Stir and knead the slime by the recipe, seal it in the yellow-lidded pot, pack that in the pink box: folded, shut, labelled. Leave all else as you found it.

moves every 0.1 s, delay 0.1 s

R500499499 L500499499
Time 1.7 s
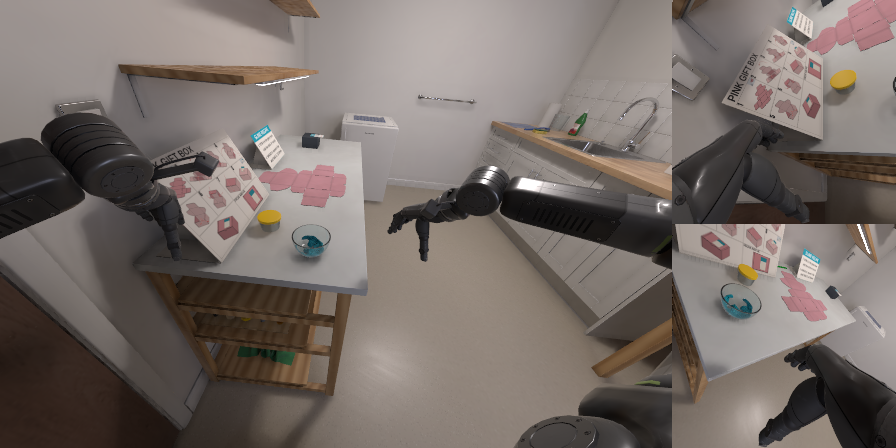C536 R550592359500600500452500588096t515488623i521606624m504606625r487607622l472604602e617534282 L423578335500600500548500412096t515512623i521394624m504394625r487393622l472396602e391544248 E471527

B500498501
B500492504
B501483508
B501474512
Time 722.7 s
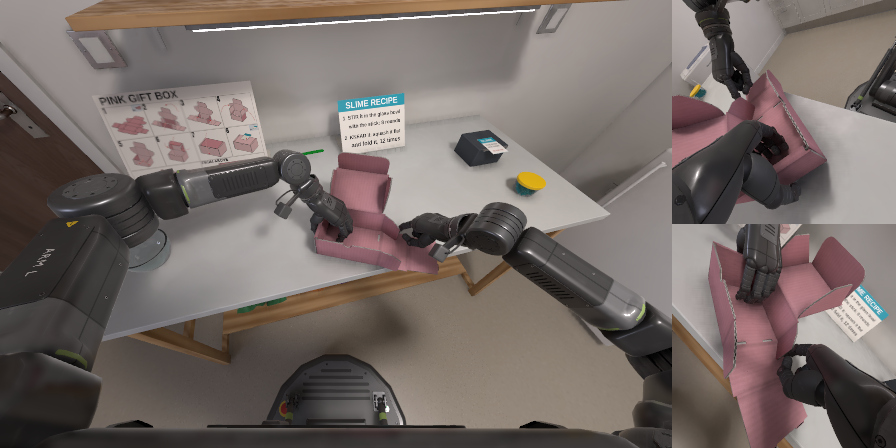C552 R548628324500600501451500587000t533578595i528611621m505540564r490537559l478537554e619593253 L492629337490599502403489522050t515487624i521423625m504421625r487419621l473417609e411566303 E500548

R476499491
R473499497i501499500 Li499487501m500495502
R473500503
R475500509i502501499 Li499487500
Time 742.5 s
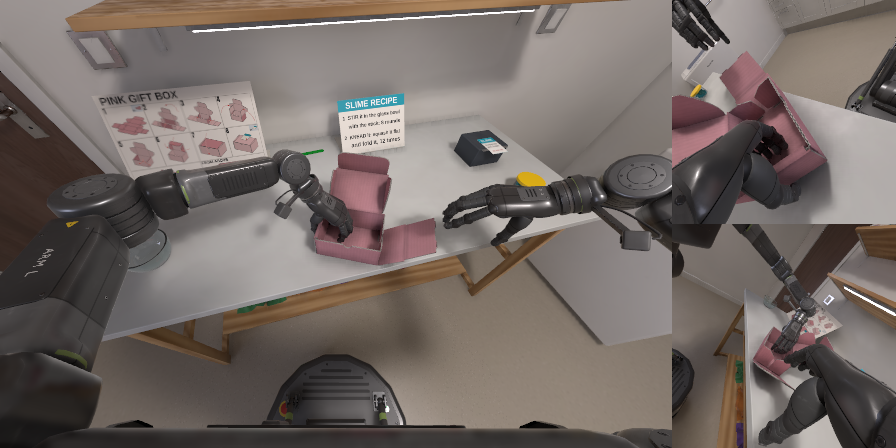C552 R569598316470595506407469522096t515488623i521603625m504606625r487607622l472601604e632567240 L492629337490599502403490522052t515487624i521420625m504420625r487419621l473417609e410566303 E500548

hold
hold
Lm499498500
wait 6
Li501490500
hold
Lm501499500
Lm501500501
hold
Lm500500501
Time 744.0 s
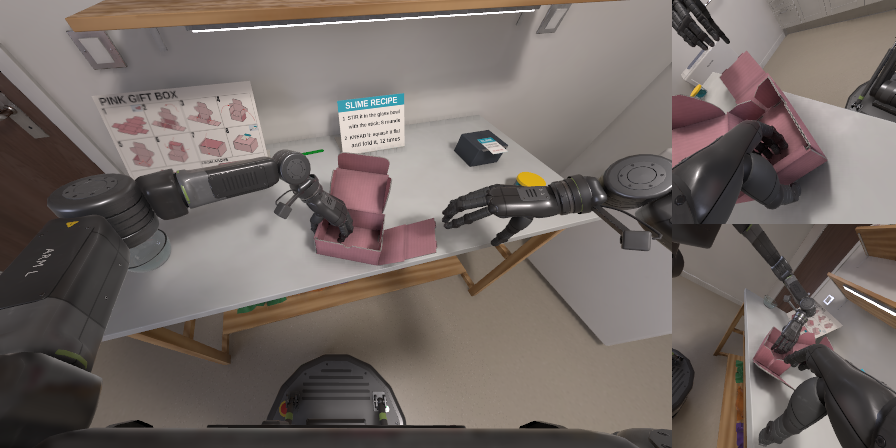C552 R569598316470595506407469522096t515488623i521604625m504606625r487607622l472604602e632567240 L492629337490599503403490522052t515487624i522420625m504419625r487419621l473417609e410566303 E500548

hold
Li500491501m500500501
R499500501t500506501i500499500m500498500r500498500l500499501
R506513499t500512502i500493501m500493500r500492500l500495503 Li499491501
R515529497t500516501i500490500m500488500r500488500l500492504e503490490 Lm500500501
R510540497t500514500m500488500r500489500l500492504e501498493
R497541501t500510500i501496498m500488500r500489500l500492504
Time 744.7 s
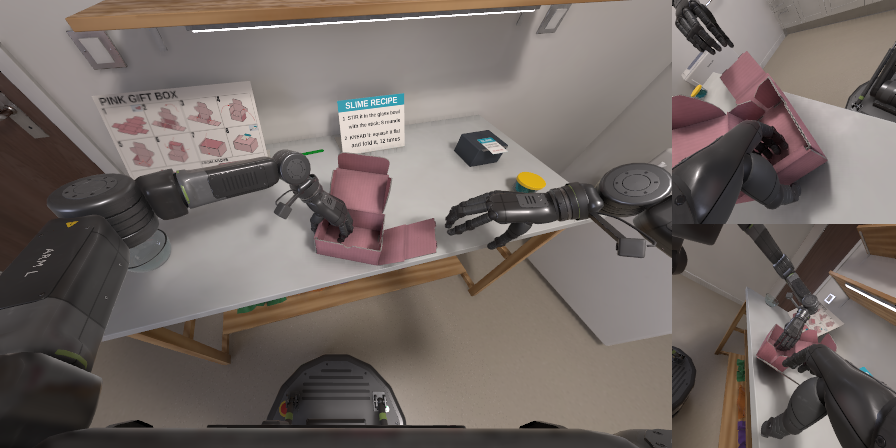C552 R573606315470595506407470522079t515502625i520593627m504597625r487598622l472598606e633565238 L492629337490599503403490522052t515487624i521420626m504419625r487419621l473417609e410566303 E500548

R482530504i501494499m500489500r500489500l500493503
R475515507i500496500m500495500r500496500 Li500490500
R471500508i500495500m500496500r500496500l500496501
R469490509t500504500i499500500m500501500
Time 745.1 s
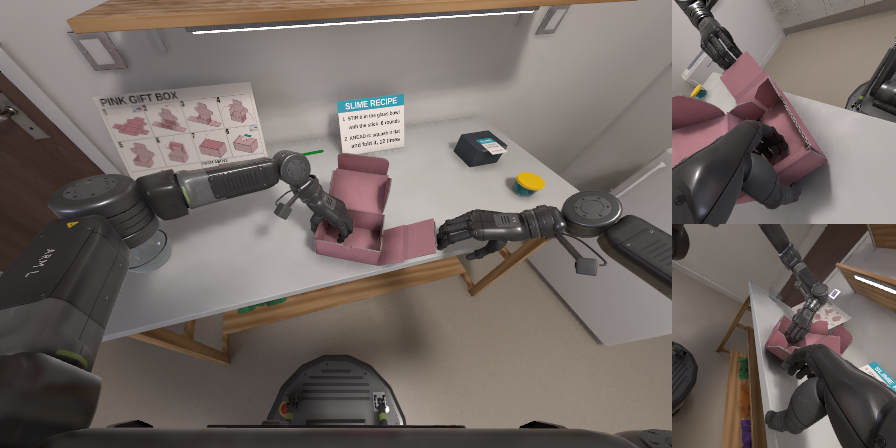C552 R566616317470595506407469522063t515509625i521588625m504586625r487588622l472590609e630575242 L492629337490599503403490522052t515487624i521420626m504419625r487419621l473417609e410567303 E500548

R468485508t500509500i500498500m500499500l500498500 Li499490500
R468484508t501515499i500495500m500498500
R468483508t500497500i500498500m500499500 Lm500501500
R469483508m500499500
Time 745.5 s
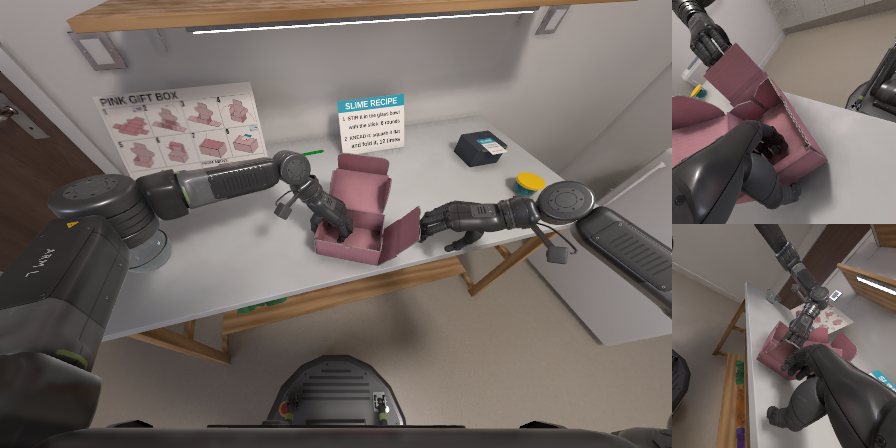C552 R553611320470595506407470522050t516519624i521584625m504585625r487586622l472587609e627580250 L492629337490599503403490522052t515487624i521420625m504419625r487419621l473417609e410567303 E500548

R469484508
R468486508
R468490509 Li500489501
R469495509 Lm501500501
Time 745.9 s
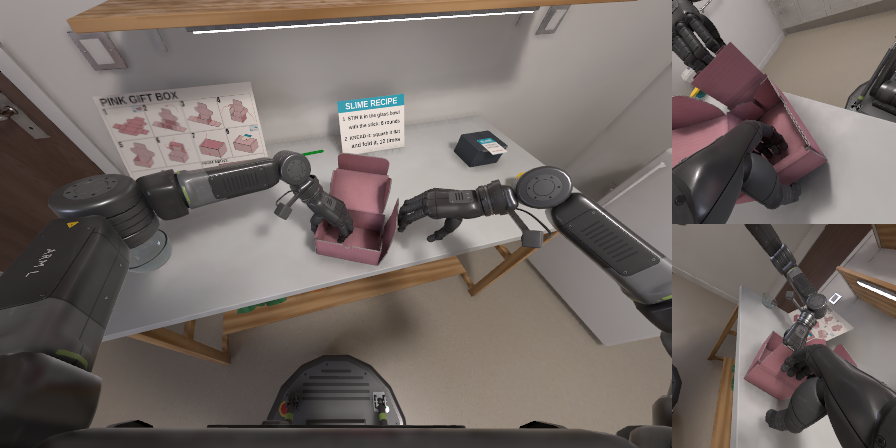C552 R540604323470595506407470522060t515509625i521585625m504584625r487586622l472587609e621584260 L492629337490599502403490523052t515487624i521420625m504420625r487419621l473417609e411567303 E500548

R471501509m499501500e487507521
R473507508m499502500
R475513507
R478518507i500502500m500501500
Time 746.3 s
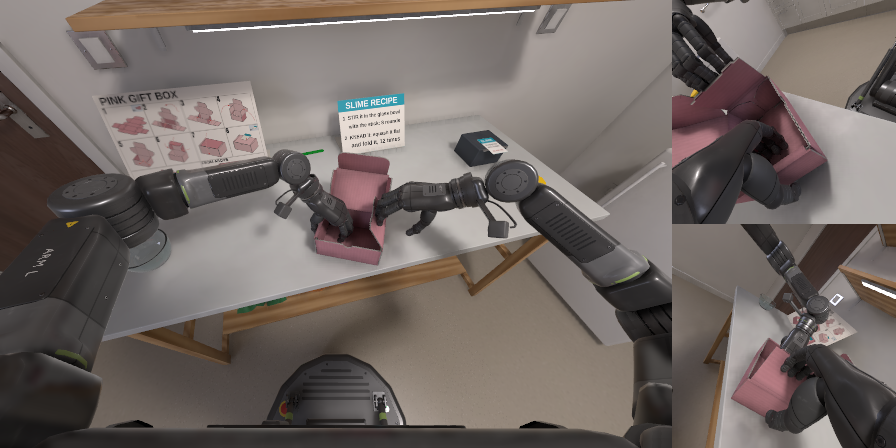C552 R529605326470595506407470522059t515509625i521583625m503585625r487586622l472587609e616587267 L492629337490599502403490522052t515487624i521420626m504420626r487419621l473417609e411566303 E500548

R483522509501498502500i500503500
R487523512501495504500
R493517510501496504500 Li499490500m500501500
Rm501501500
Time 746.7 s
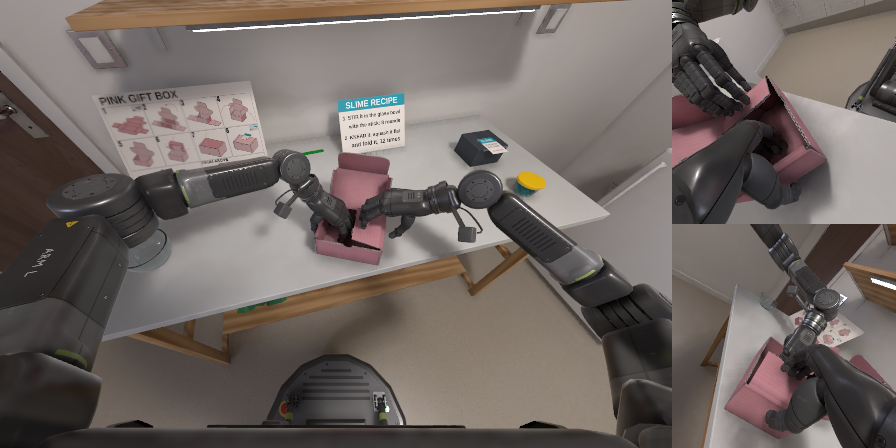C552 R522614330466594505408466517061t515509625i521585625m504585625r487586622l472587609e610594270 L492629337490599502403490522052t515487624i521419626m504419626r487419621l473417609e411566303 E500548

R500501501
Ri500499500
hold
Rt500501500i500498500m500499500r500499500l500498500 Li500490500
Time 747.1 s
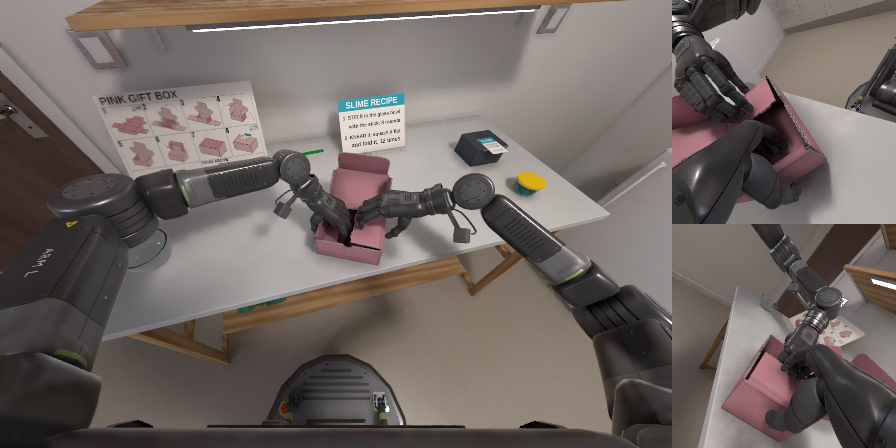C552 R522614330465594506408465517061t515509625i521585625m504586625r487586622l472587609e610594269 L492629337490599502403490523052t515487624i521419626m504420625r487419621l473417609e411566303 E500548

R500506501500502497500t500504500i500495500m500495500r500495500l500495500
R500512501499506494500
R501515501499506493500t500504500i500495500r500495500l500495500
R503516501499503494500t500504500i500495500m499495500r500495500l500495500
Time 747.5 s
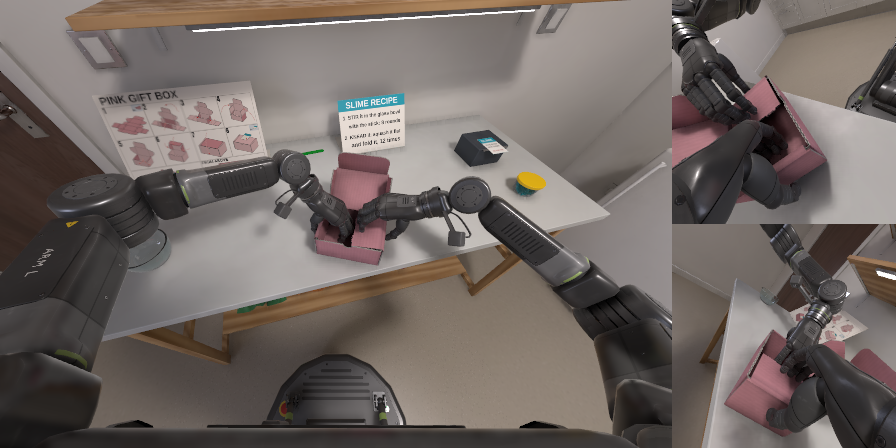C552 R522618330472596507407471523054t515512625i521580625m505582625r487581622l472582609e611594269 L492629337490599502403490523052t515487624i521419625m504420625r487419621l473417609e411566303 E500548

R504515502499500496500i500501500m499500500r500495500l500495500
R504513502499500497500t500504500i500501500r500495500l500495500
R504510501499500498500t500504500r500495500l500495500 Li500491500
R503508500499500497500t500504500r500500499l500495500
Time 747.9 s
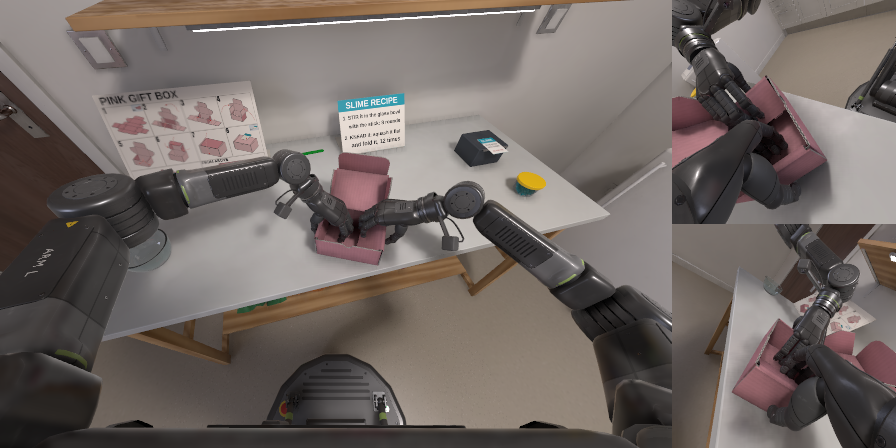C552 R524624331476597506406475523049t515517625i521581625m504582625r487576622l472575609e610594269 L492629337490599502403490522052t515487624i521419625m504420625r487419621l473417609e411566303 E500548

R503506500499500496500t500504500r500501500l500495500
R502504501499500495500t500505500r500501500l500495500
R501504501498500493500l500495500
R500503500497500492500t500505500r500499500l501500500
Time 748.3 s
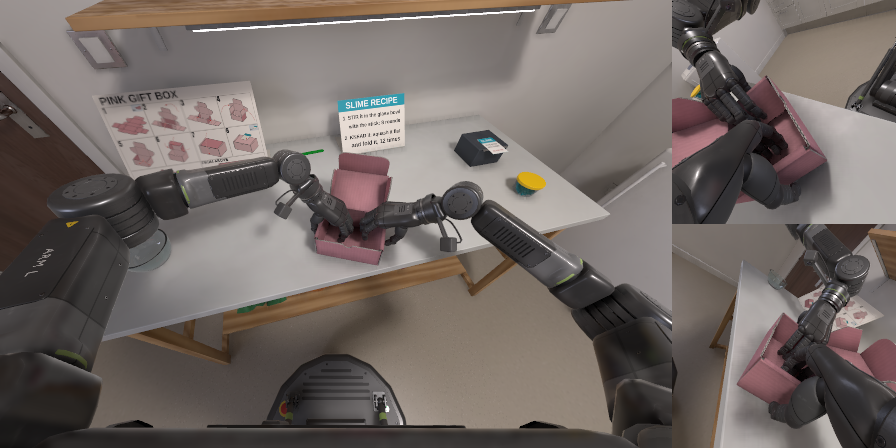C552 R525625330483598505404482523044t515522625i521581625m504582625r487578622l472571609e610593271 L492629337490599503403490522052t515487624i521419625m504420625r487419621l473417609e411566303 E500548

R501503500497500492500t500505500l500501500 Lm499500500
R501503501497500492500
R501502501497501493500t500504500
R501501501498501493500t499504500
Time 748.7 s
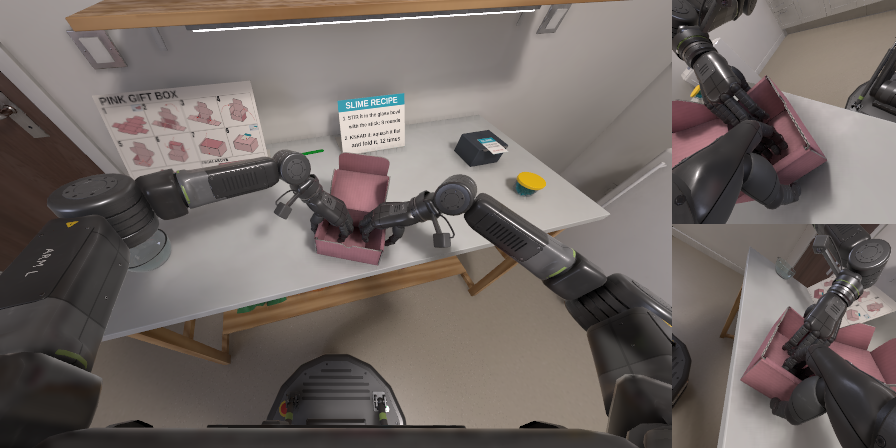C552 R526626330494600502403494524039t516527625i521581625m504582625r487578622l473572609e608592274 L492629337490599502403490522052t515487624i521419625m504420625r487419621l473417609e411566303 E500548

R501502501498500493500t499504500
R501502501498500494500t500504500
R500501501498500495500t500504500 Li501492501
R500501501498500496500t500504500 Lm501500500
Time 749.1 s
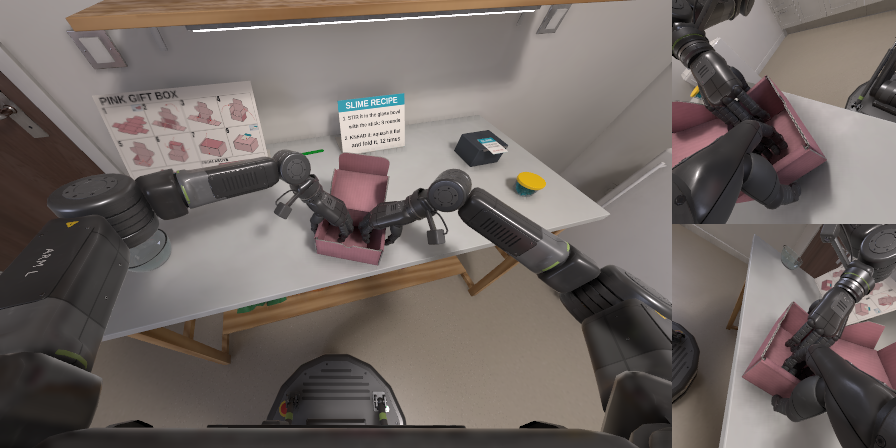C552 R527626330502600501403502524035t515532625i521581625m504582625r487578622l473572609e607591277 L492629337490599502403490522052t515487624i521419625m503420625r487419621l473417609e411566303 E500548

R501502501498500497500t500504500
Rt500504500
Rt500504500
Rt500502500
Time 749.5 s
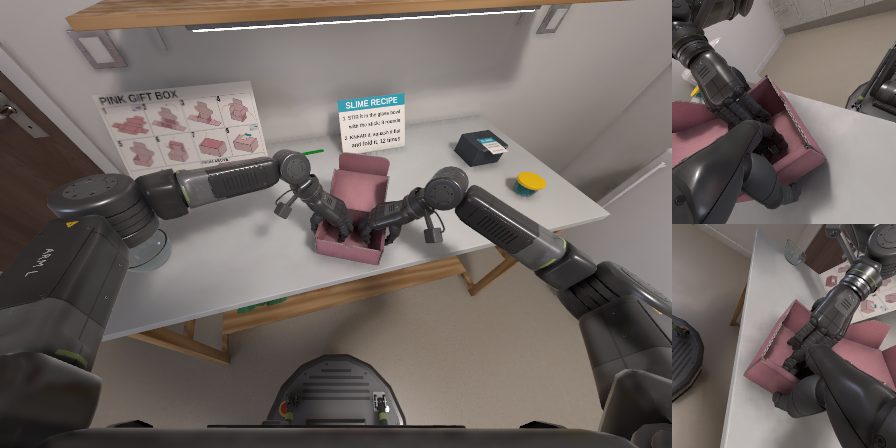C552 R527627330505600500403505523031t515536625i521581625m504582625r487578622l473572609e606590278 L492629337490599502403490522052t515487624i521419625m504420625r487419621l473417609e411566303 E500548

Rt501508497i500495500m500498500l499506500
R500500501499501500500t502518492i500490499m501495499r500497500 Li500493501
Rt503527488i500485498m501492499r500496499
Rt503524489r500496499l499498500
Ri499487498m500495499r500496499l499496500
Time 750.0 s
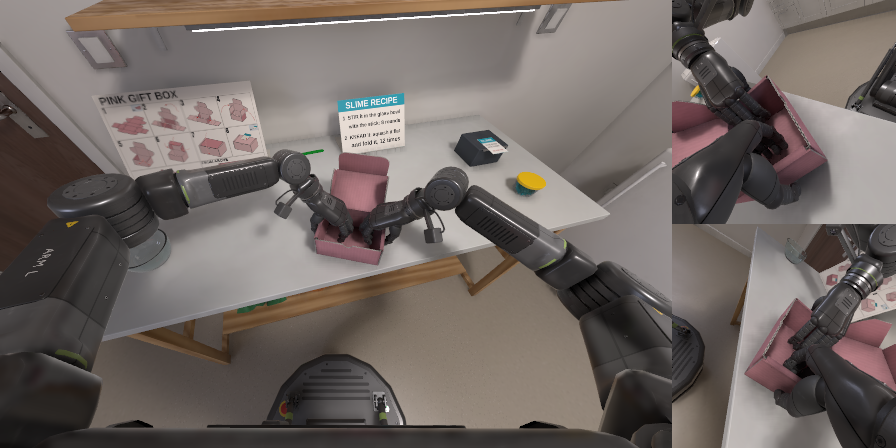C552 R527627330506600500403505524022t515540623i521577625m504578625r487577621l473578609e606590278 L492629337490599502403490522052t515487624i521420625m504420625r487419621l473417609e410566303 E500548

Rm500495499
Rt503523490l499497500
Ri500489498r501497500
Rt503523490
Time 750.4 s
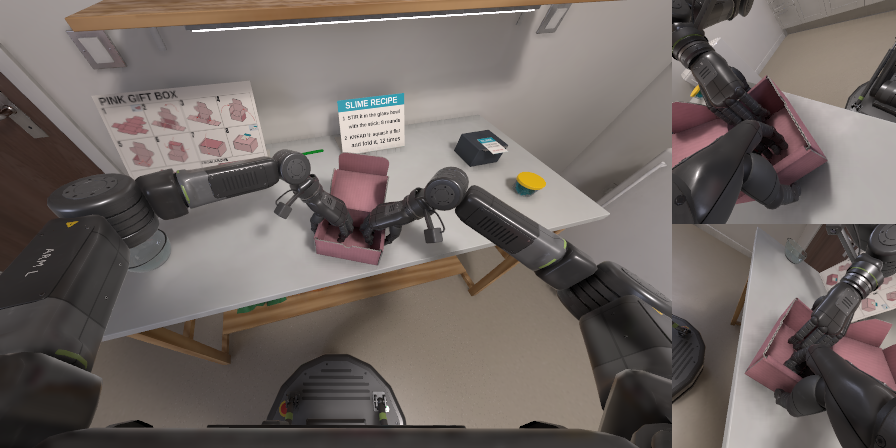C552 R527627330506600499403506524019t515541623i521574625m504575624r487574621l473574609e606590278 L492629337490599502403490522052t515487624i521420625m504420625r487419621l473417609e410566303 E500548

Rr500497500
Rr500497500
Li500491501
Rm500498500r500497500
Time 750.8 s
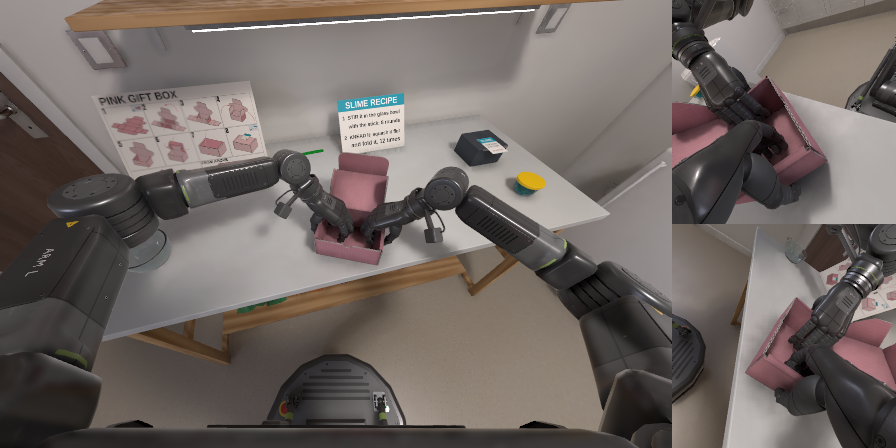C552 R527627330506600499403506524016t515542623i521573625m504574624r488573621l473573609e606590278 L492629337490599502403490522052t515487624i521420625m504420625r487419621l473417609e410566303 E500548

hold
hold
Rl500499500
Rr500499500
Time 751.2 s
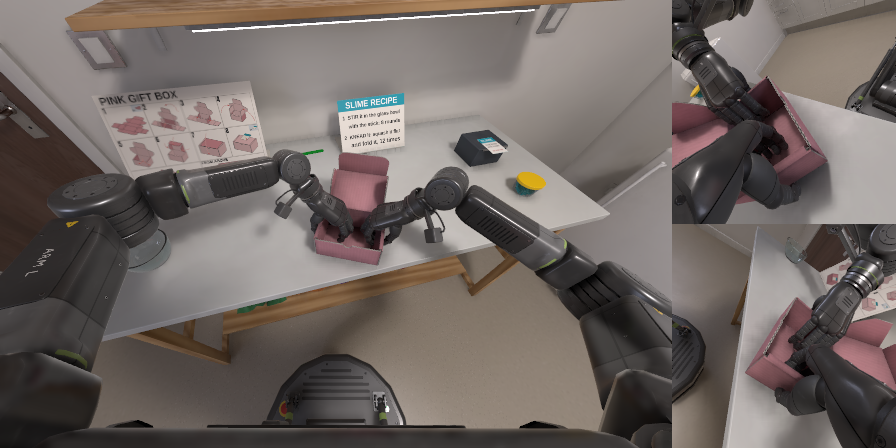C552 R527627330506600499403506524016t515542623i521572625m504573624r487572621l473573609e606590278 L492629337490599502403490522052t515487624i521420625m504420625r487419621l473417609e410566303 E500548

hold
Li500490501
Rt502521490l499500500
R496497502
hold
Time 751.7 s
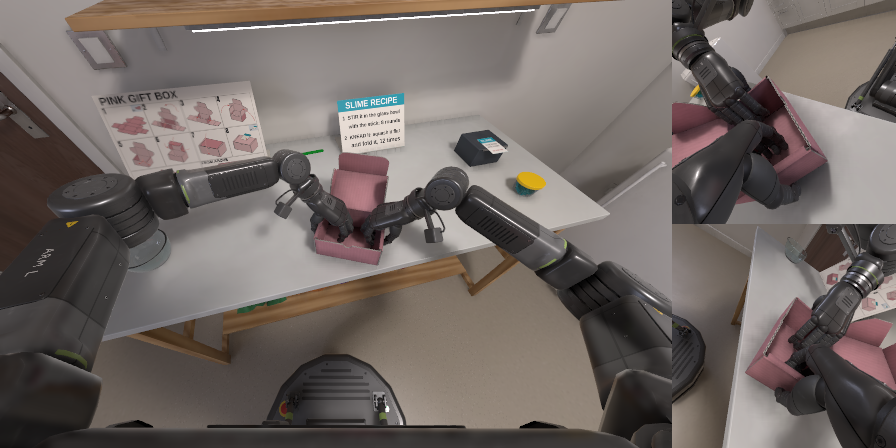C552 R527627330506600499403506524015t515542623i521572625m504573624r487572622l474573609e606590278 L492629337490599502403490522052t515487624i521420626m504420625r487419621l473417609e410566303 E500548

R496496502t502522490i500491498m500497499r500496499l500497500
R496495502
R496494502
R496494502500500501500i499491498
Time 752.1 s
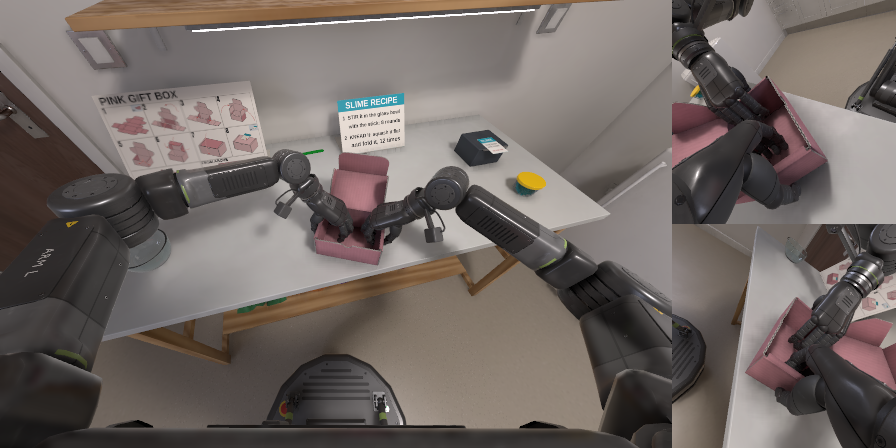C552 R528627330506600499403506524013t515543623i521570625m504572624r487571621l474571609e606590278 L492629337490599502403490522052t515487624i521420626m504420625r487419621l473417609e410566303 E500548

Rt503522490m500498500l499500500
Rr501497500 Li500489500
Ri500492498
Rt503522490m500498500l499498500
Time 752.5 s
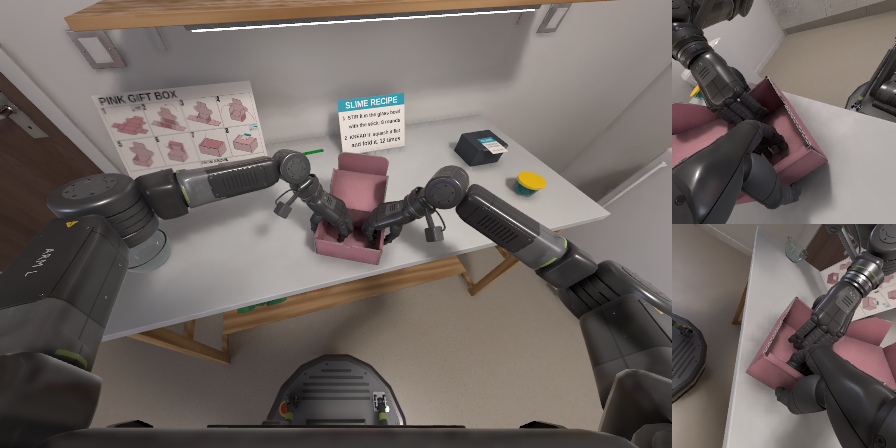C552 R528627330506600498403507524011t515544623i520569624m504571624r488570621l474570609e606590278 L492629337490599502403490522052t515487624i521420626m504420625r487419621l473417609e410566303 E500548

Rr500497499
Ri500492498r500496499
hold
Rt503523489i500492498m500498499l499499500
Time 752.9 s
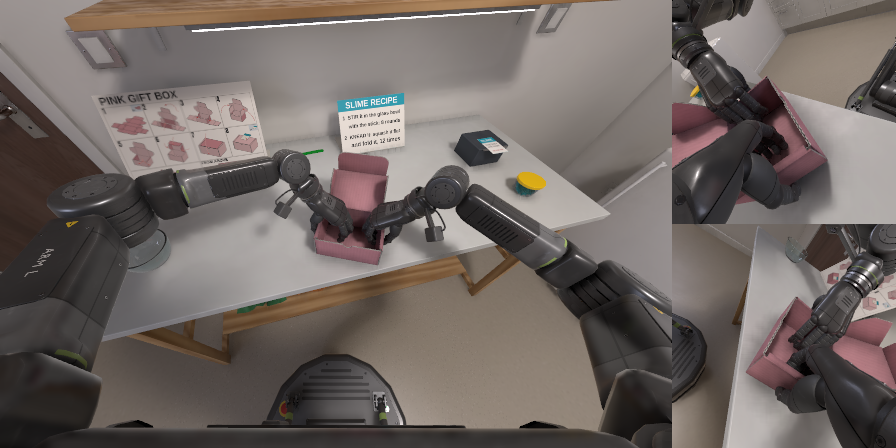C552 R528627330507600498403507524010t515544623i521568624m504570624r488569621l474569609e606590278 L492629337490599502403490522052t515487624i521420625m504420625r487419621l473417609e410566303 E500548

Rm500497499
Rt503523490
hold
Rm500499500 Li500489500
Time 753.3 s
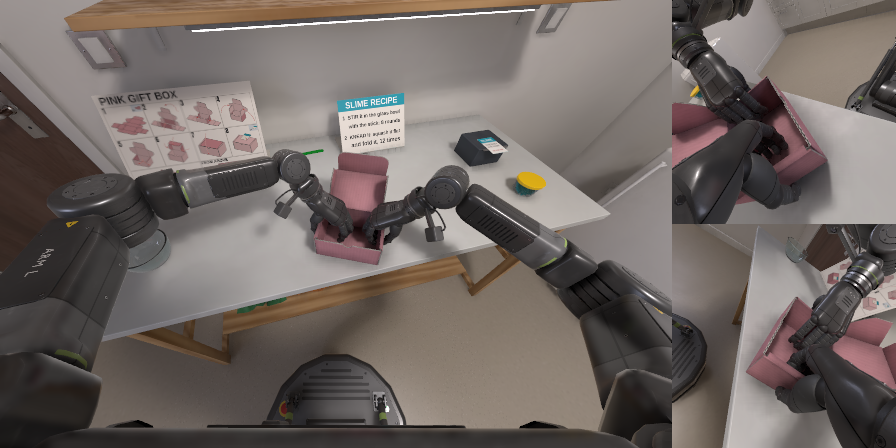C552 R528627330507600498403507524007t515545623i521566624m504568623r488567621l474569609e606590278 L492629337490599502403490522052t515487624i521420625m504420625r487419621l473417609e410566303 E500548

Ri500495499
Lt500497500i500497500m500502500r500503500l500504500
R495496502 Lt500495500i500503500m500505500r500505500l500506500
R495497501t503523489i500493498m500498499l499497500 L496510499i500504500
R496498501t503522490r500498500 L496494498t500499500i500499501m500499501r500505500l499504500
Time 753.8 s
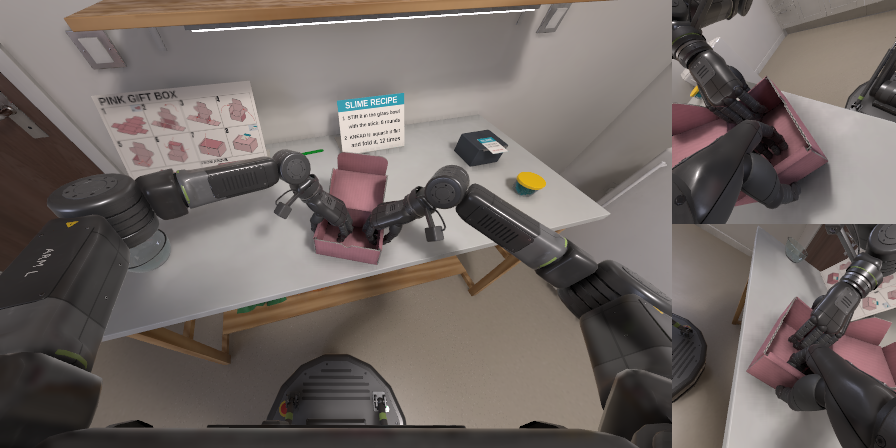C552 R528627330506600499403507524005t515546623i521566624m504568624r488567621l473568609e606590278 L492629337490599502403490522047t515485624i521422624m504423625r487422621l473422609e410566303 E500548

R497498500 L496475498t501486498i500506500m500501500e499482502
Rt503520491i499492498m500497500r500497499l500499500 L499457499t502474495i500513499m500504499e498474502
R499499498i499491498 L501451498t503465490i500517497m500508498e498473502
Rt503521490r500497499l500503500 L503457495501498499500t499502501i500497501m500500501r500499500l500499500e496479500
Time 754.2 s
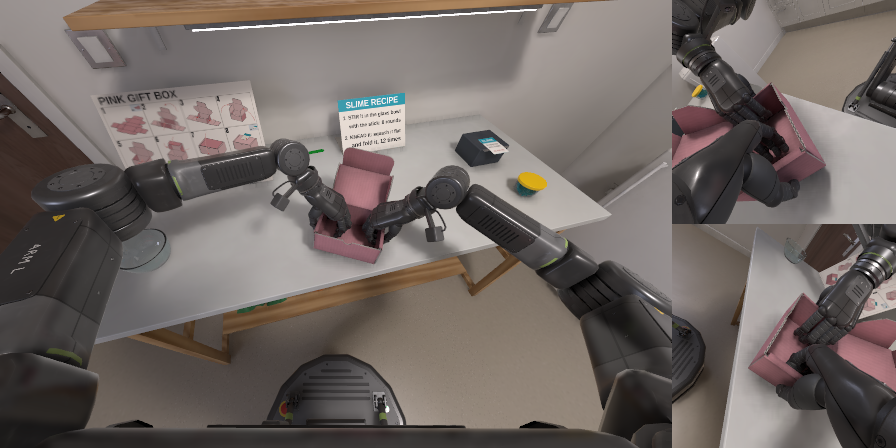C553 R528627329506600499403506524005t515546624i521566624m504567623r488567621l473566609e606590277 L491618336487599503403487522032t516475623i521431624m504426624r487426621l472424609e409558302 E500548

Rr500499500l499503500 L503474495t499510501i500492501m500498501
Rt503523489l499502500 L502489497500499499500t499515503i500490502
Rt502517492i500493498m500498499l499499500 Lt500510501
Rt502512495i500494498l500499500 Lt500504500
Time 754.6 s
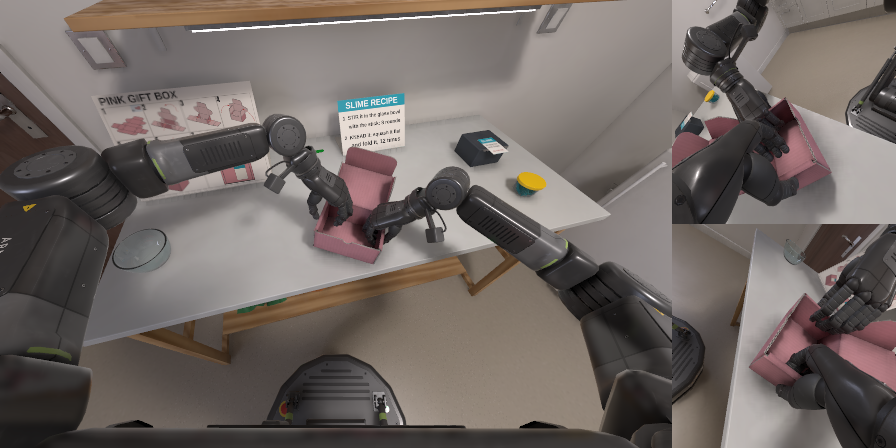C553 R527627329505600499403505524004t516549623i521568625m504568624r488567621l473569609e606590277 L491609335488599503403488520042t515482625i521426625m504425625r487425621l472423609e408555302 E500548

Rt501510496i500492498 Lt500498500
L500498497501498499500
R500498498 L502494494501492496500t500496500
L504490491502487494500
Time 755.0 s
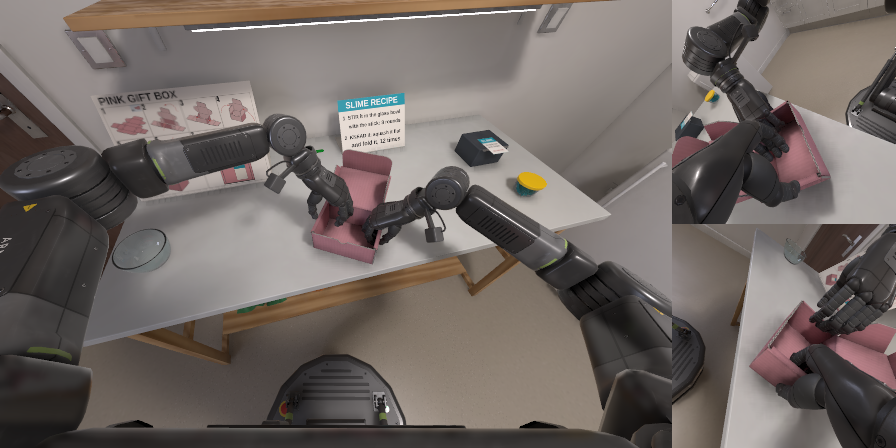C553 R527627329505600499403505524005t516548623i521569625m504568624r488567621l473568609e606590277 L492609335489599503402488518042t515482625i521425626m504425625r487425621l472423609e406555301 E500548

L504488489502485492500
L505489487502483491500
L507492483503478489500
L510495480504474487500
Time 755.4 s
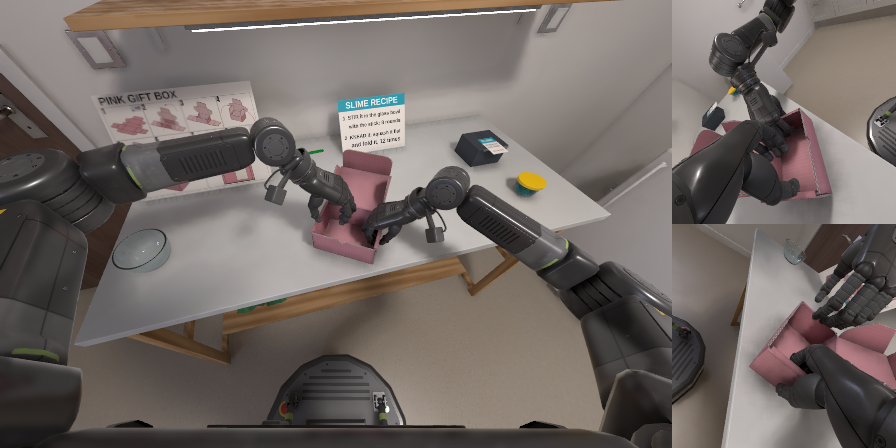C553 R527627329505600499403505524005t516548623i521569625m504568624r488567621l473568609e606590277 L495605330500600505400500494040t515481625i521425626m504425625r487425621l472423609e398554297 E500548

L510496478504473486500
L511497477503473485500
L512498478503472485500
L514500480504472486500
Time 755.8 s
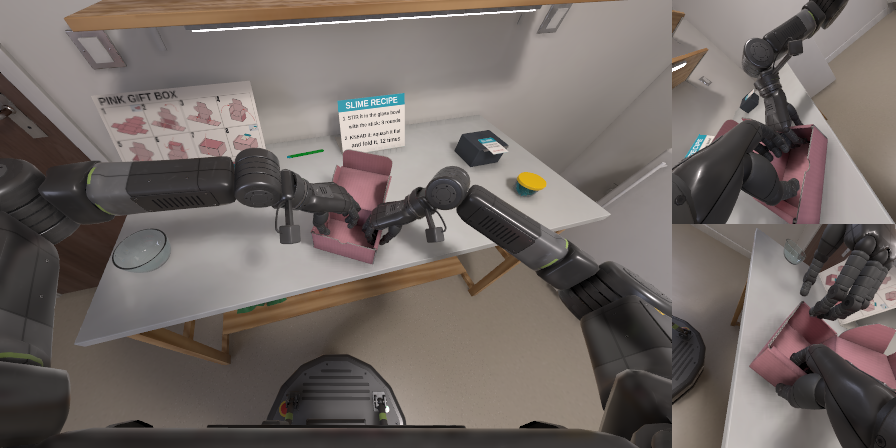C552 R528627329505600499403505524005t516548623i521569625m504568624r488567621l473568609e606590277 L500604322516598513411520458040t515481625i521425626m504425625r487425621l472423609e393559293 E500548

L518501483504473488500
L522504484504474491500
L526507487504474495500
L530510489503475497500
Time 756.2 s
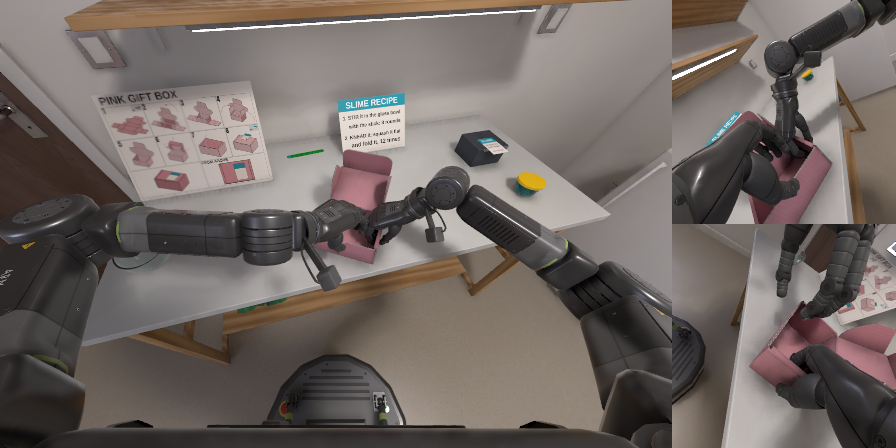C552 R528627329505600499403505524005t516548623i521569625m504568624r488567621l473568609e606590277 L508605315523594526437535430040t515481625i521425626m504425625r487425621l472423609e405576297 E500548

L531513490503476499500e570530515
Rt499510496m500496499 L528513491503479499500e566523509
L518508494502487500500
R499498499
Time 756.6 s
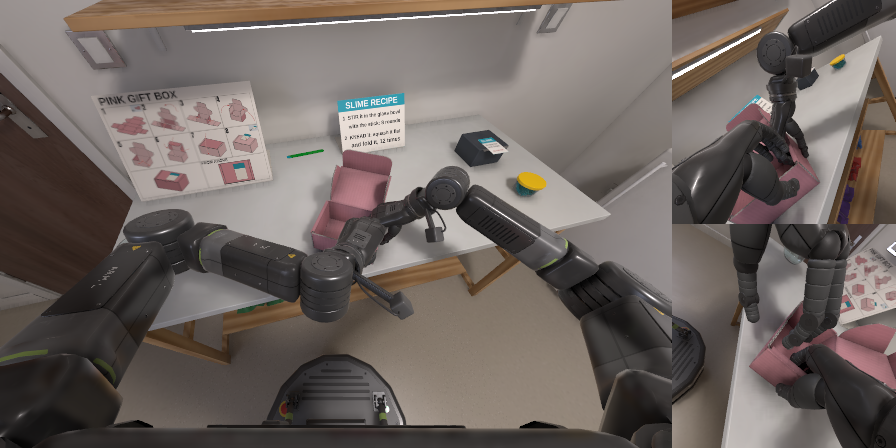C553 R527627329505600499403505524005t516548623i521568625m504568624r488567621l473568609e606590277 L519610312517592535463539416040t515481625i521425626m504425625r487425621l472423609e429586301 E500548

hold
hold
hold
L500499499500499500500
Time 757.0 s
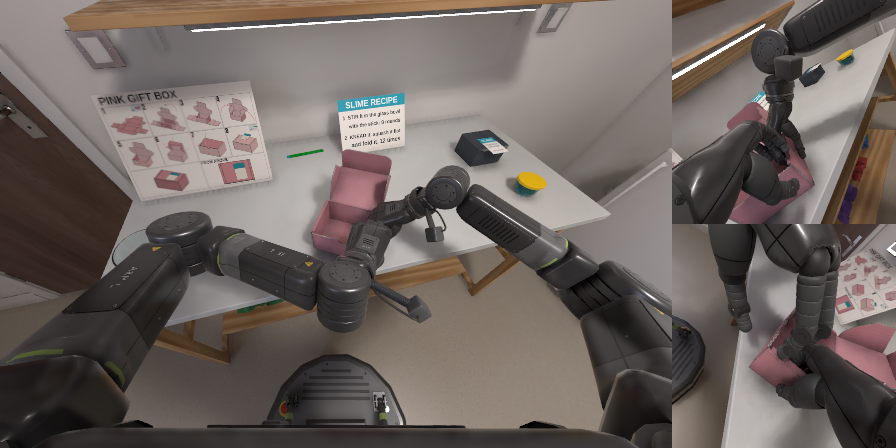C553 R527626329505600499403505524005t515548623i521568625m504568624r488567621l473568609e606590277 L520610312515592536464539415040t515481625i521425626m504425625r487425621l472423609e429586301 E500548

R500499498
R499498498 L499499499500500500500
hold
hold
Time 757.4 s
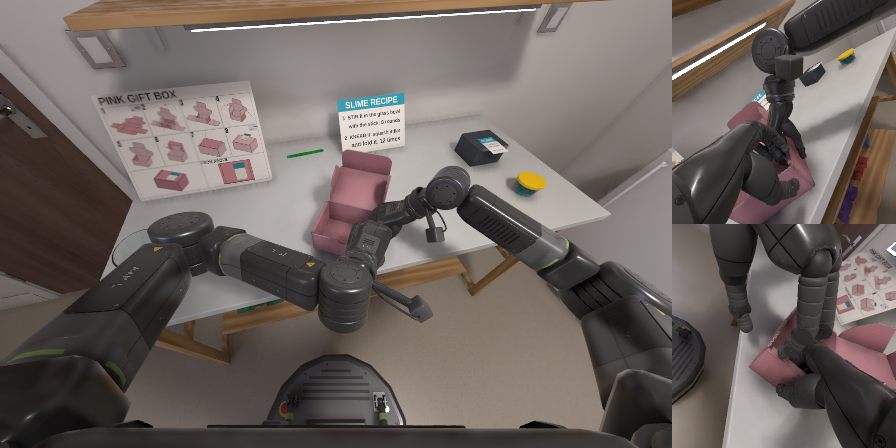C553 R527626329505600499403505524005t515548623i521568625m504568624r488567621l473568609e606590277 L520610312515592536465539415040t515481625i521425626m504425625r487425621l472423609e430586301 E500548

R499499499
hold
L497500501500502500500
Rm500496498 L494501503500504500500
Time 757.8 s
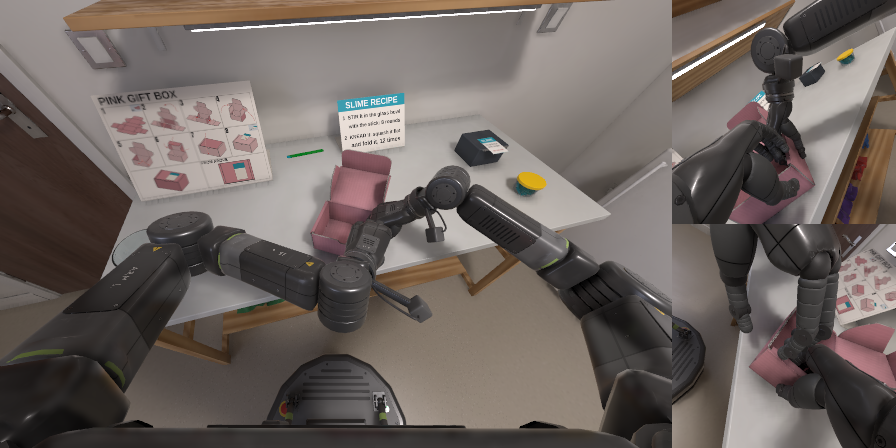C553 R527626329505600499403505524005t515548623i521568625m504568624r488567621l473568609e606590277 L519610312515592536463539415040t515481625i521425626m504425625r487425621l472423609e429586301 E500548

L490502504500505500500
L490503504500506500500
L492505503500505500500
L496506500
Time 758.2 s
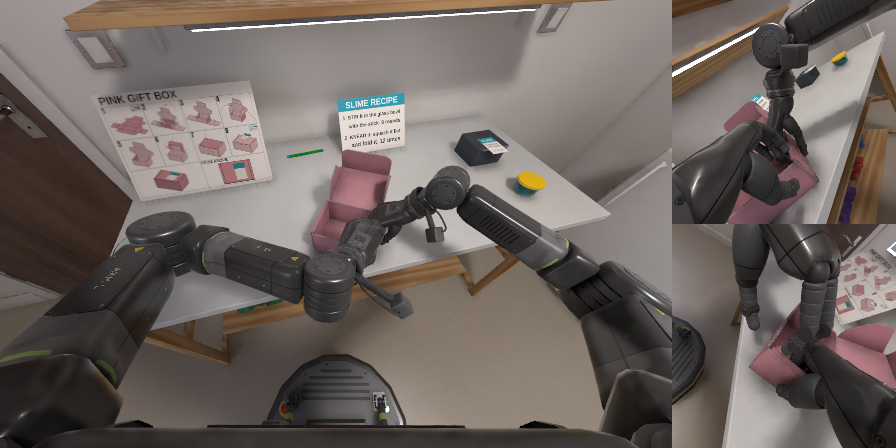C553 R527626329505600499403505524005t515548623i521568625m504568624r488567621l473568609e606590277 L516612314518592534457539418040t515481625i521425626m504425625r487425621l472423609e421585300 E500548

L498506499
L499506499
L499504499
L499502499
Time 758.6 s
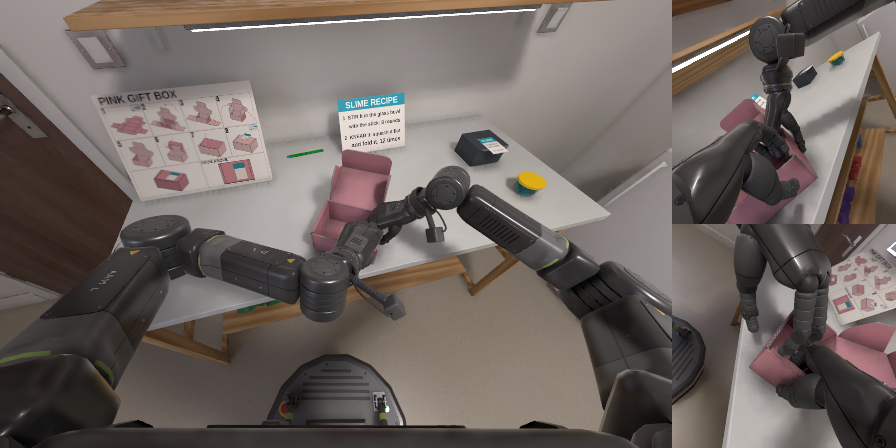C553 R527627329505600499403505524005t515548623i521568625m504568624r488567621l473568609e606590277 L516614314518592535457539419041t515481625i521425626m504425625r487425621l472423609e420586299 E500548

Rt501514494i500491498m501495497 L499501500500500500500
Rt501517492i500490497m501494497r500498500 Li500501500
Rt501518491i500489497l500499500
Rt501509496i500495499m500497499r500499500 L499501499
Rt500499500i500501500m499500500r500500499l500501500 L499502499
Rt500499500m499501500r500501500l500502500 L499503499
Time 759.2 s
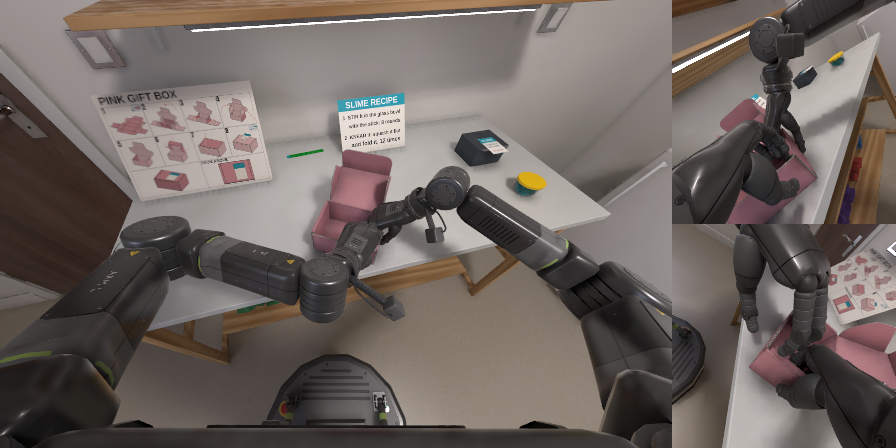C553 R527627329505600499403505524006t516547623i521569625m504568623r488567621l473567609e606590277 L516614314519592535457540419040t515481625i521425625m504425625r487425621l472423609e420587299 E500548

Rt500498500i500502500m500502500r500502500 L499504500
Rl499500500 L499504500i500502500
Rr500501500l500498500 L499505500
Rm500499500r500498500l500496500
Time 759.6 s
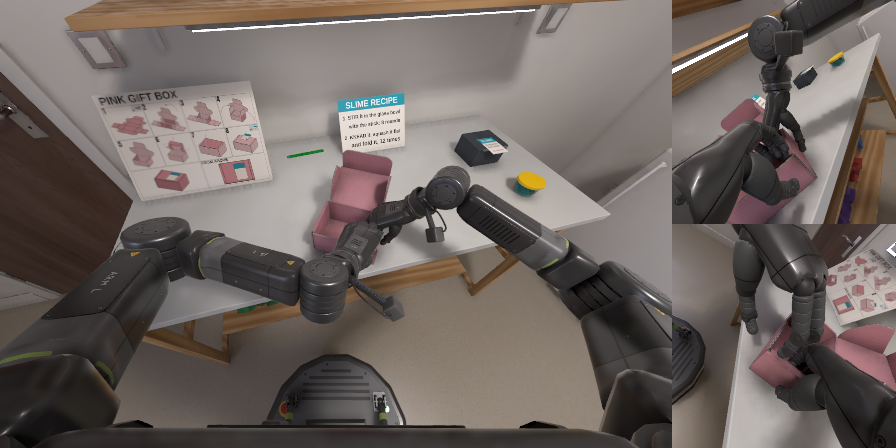C552 R527626329505600499403505524010t515545624i521571625m504570623r488569621l472568609e606590277 L516615314519592535457540419041t515481625i521424626m504425625r487425621l472423609e420587299 E500548

Rt500501500m500497500r500496500 L499505500i500503500
Ri500499500m500496500r500495500l500498500
Ri500497500
Ri500496500m500497500r500497499 Li500504499
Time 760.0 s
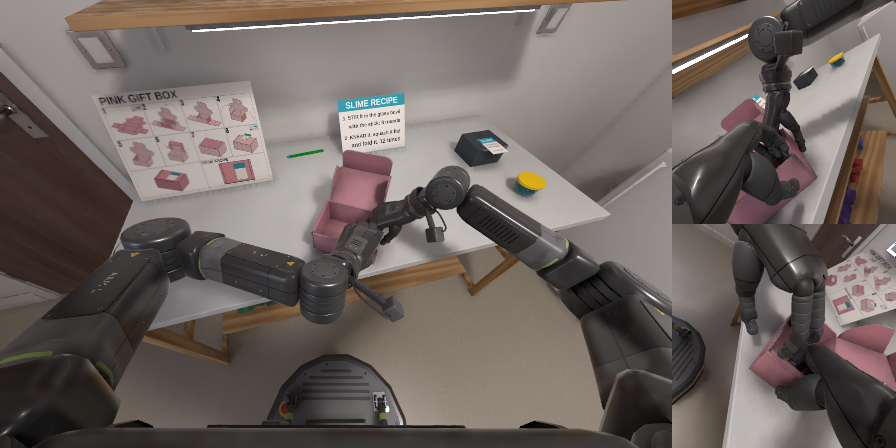C552 R527626329505600499403505524008t515545624i521568625m504567624r487565621l473565609e606590277 L516615314519591536457541419041t515481625i521424625m504425625r487425621l472423609e420587299 E500548

Ri500495500r500497499
Rm500497500r500497499
Rt500499500i499500500m499502501r500499500
Rt500501499i500499500m500502501r500500501 L499495499i500505500e501494503
Rt500506497i500497499m500501500 L499481499e503487507
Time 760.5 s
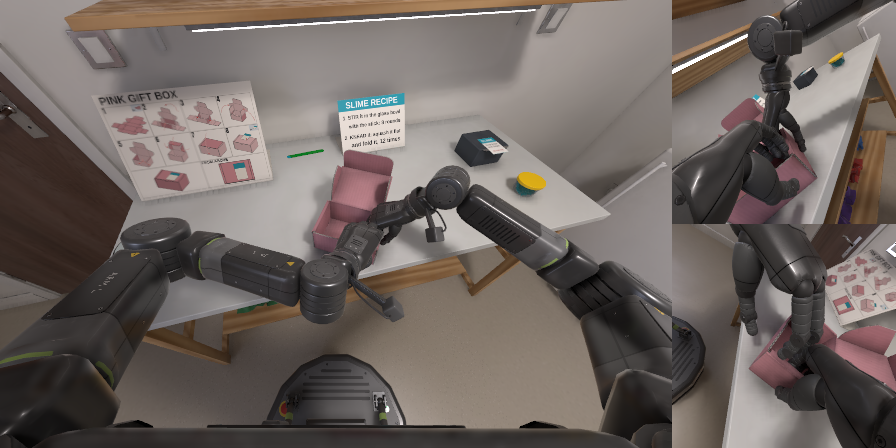C552 R527626329505600499403505524008t515544624i521568625m504567624r487565621l473565609e606590277 L516614314519592535457540419040t515481625i521425625m504425625r487425621l472423609e420587299 E500548

Rt501507497i500496499r500499500 L498469501e502482508
Rt500505498i500497499r500498499 L494466501i500498501e498481507
Rr500497499 L482468506498504502500e479475503
Rt500504499r500498499 L466469513495509504500i500497500e453466495
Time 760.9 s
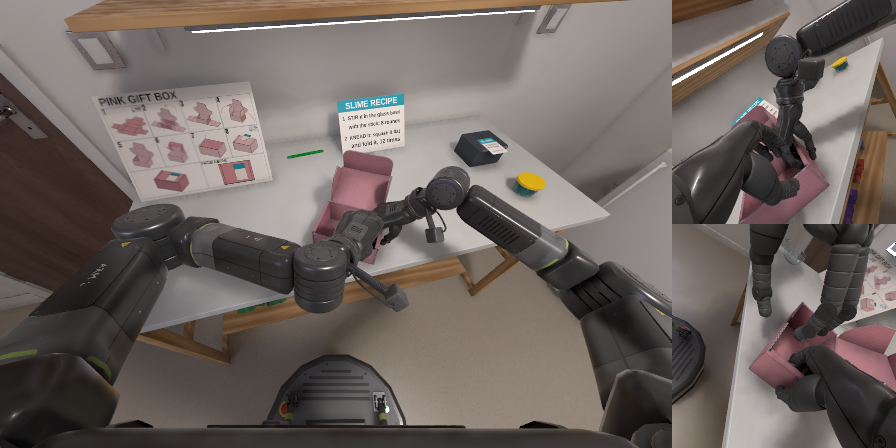C552 R527627329505600499403505524007t515546623i521567625m504567624r487564622l473565609e606590277 L513602315518593533455538419039t515481625i521427626m504425625r487425621l472423609e417578301 E500548

R500498501m500500501 L453471519492512505500
R503498504500499500500 L446473521491514506500
R510499508500496500500 L444474519492511505500
R517499514500494500500 L444474515492507504500
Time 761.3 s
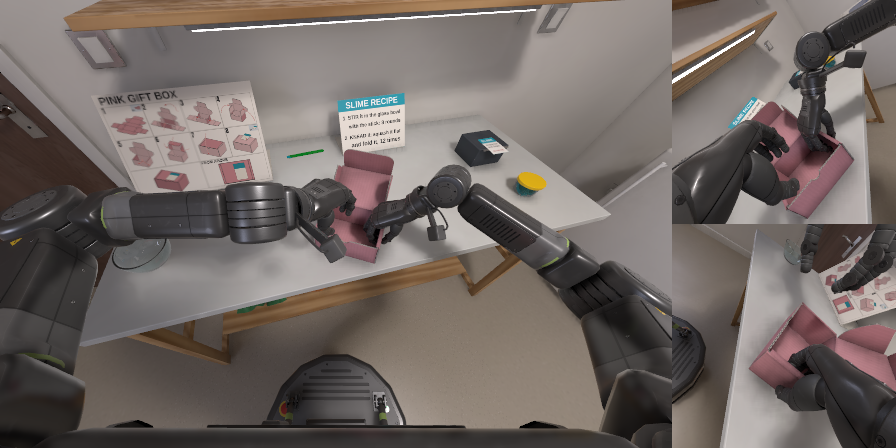C553 R530626331505600499402505521007t515545623i521567625m504567625r487564621l473565609e607589277 L493591323515597520439525425040t515481625i521426625m504425625r487425621l472423609e392563292 E500548

R524499520500492500500 L443476508493500504500
R529499526500491500500t500505498i500496500 L443478501493493504500e466478466
R533499530500489500500t500506497i500496499m500499499 L442479497494488505500e468480465
R535498532501488500500t500507497i499495499 L442479496494487505500e473483465
